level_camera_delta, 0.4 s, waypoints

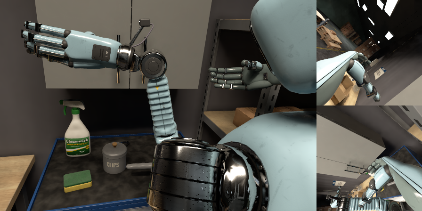R 222 101 615, -90 -16 -40, -43 40 81, 108, tips 16 23 126, 24 155 127, 6 145 128, -12 152 123, -28 154 104. L -243 36 529, -68 -8 73, 72 12 69, 108, tips 16 -23 126, 25 -155 127, 7 -155 127, -11 -156 122, -28 -156 103. Camera 580, 3 36 93, 100 -8 0

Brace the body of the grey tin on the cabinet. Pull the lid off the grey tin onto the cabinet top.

R500500500500500500466i493500500m499426459r501411455l507406462 L500500500
